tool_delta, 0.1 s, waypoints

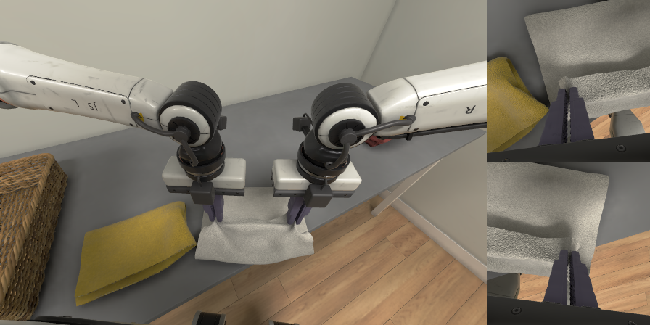R 113 370 187, -1 100 1, 100 1 -1, 5. L -63 370 193, 0 100 1, 100 1 -5, 5. Base. Head 6 46. Camera 1234, 0 72 70, 100 0 0

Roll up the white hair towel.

R515500520500509500502 L515500519500502500502 B500500500
